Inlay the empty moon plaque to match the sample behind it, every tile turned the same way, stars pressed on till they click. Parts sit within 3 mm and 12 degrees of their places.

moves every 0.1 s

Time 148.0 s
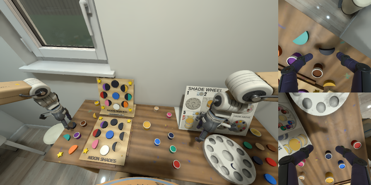C544 R575620301500600500450500414052t500465646i500534647e619529282 L385643328500600499452501588056t500537646i500464647e377542283

L495503503
L499500500
L501499499501500501500
L501498499
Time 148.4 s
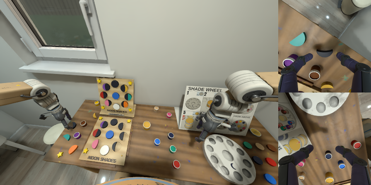C544 R575620301500600500450500414052t500465646i500534647e619529282 L383645329500600500451500587056t500537646i500464647e377543284

hold
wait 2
L502498499
L503498499
hold
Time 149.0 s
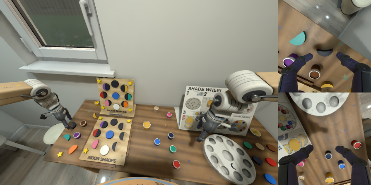C544 R575620301500600500450500414052t500465646i500534647e619529282 L384645329500600500451500587056t500537646i500464647e377543284

hold
L501499499
hold
L501500499
L500506499500502500500
L500513499500504500500
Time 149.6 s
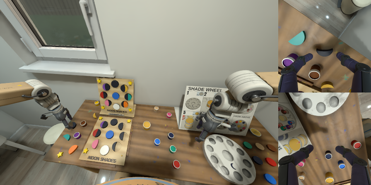C544 R575620301500600500450500414052t500465646i500534647e619529282 L384646329500600500452500587056t500537646i500464647e378544284

L500515498
L501512498t500494500i500506500
L501506499t500498500i500502500
Lt500495499i500507499
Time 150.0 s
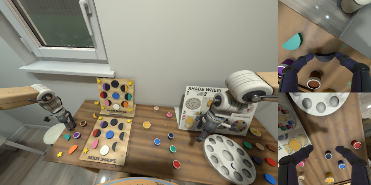C544 R575620301500600500450500414052t500465646i500534647e619529282 L384652329500600500454500589050t500533646i500467647e380548285

Lt500495500i500505500
Lt500495500
Lt500499500i500501500
Lt500497499i500506499
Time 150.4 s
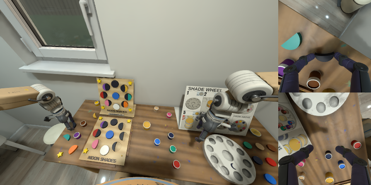C544 R575620301500600500450500414052t500465646i500534647e619529282 L384652329500600500454500589045t500531646i500469647e380548285

Lt500494498i500512497
Lt500492498i500514497
Lt500492498
Lt500490498i500513497
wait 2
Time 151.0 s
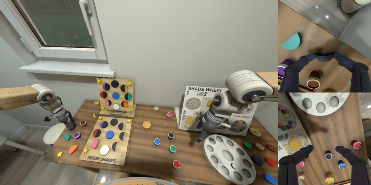C544 R575620301500600500450500414052t500465646i500534647e619529282 L384652329500600500454500589043t500530646i500471646e380548285

L500493499
L501487498500501500500
L508477494500503500500
L519470488500506500500
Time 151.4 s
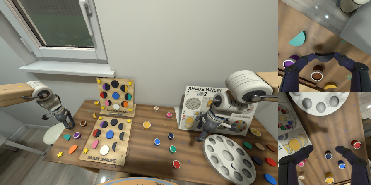C544 R575620301500600500450500414052t500465646i500534647e619529282 L385647328500600500456500590043t500530646i500471646e378544284

L535474479500510500500
L549480471500515500500
L557488466499518500500
L558496465499518500500
